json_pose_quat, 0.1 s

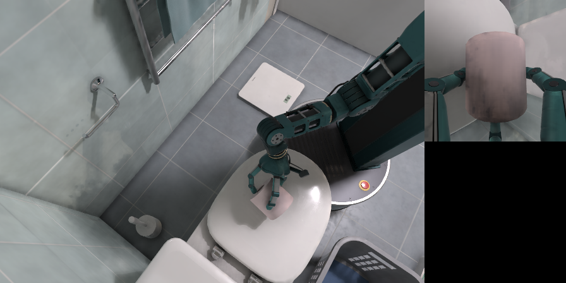R 428 208 79, 32 64 -70, 83 16 53, 84, tips 0 -58 152, 51 30 153, -29 17 151. Camera 632 354 988, -6 -37 -93, -99 16 1
{"arm": {"position": [0.428, 0.208, 0.079], "rotation": [0.056, -0.521, -0.760, -0.385], "gripper": 0.084, "thumb": [0.000, -0.058, 0.152], "index": [0.051, 0.030, 0.153], "middle": [-0.029, 0.017, 0.151]}}

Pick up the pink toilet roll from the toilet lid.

{"arm": {"position": [0.427, 0.206, 0.068], "rotation": [0.106, -0.561, -0.723, -0.388], "gripper": 0.069, "thumb": [0.000, -0.046, 0.152], "index": [0.036, 0.023, 0.152], "middle": [-0.021, 0.015, 0.149]}}
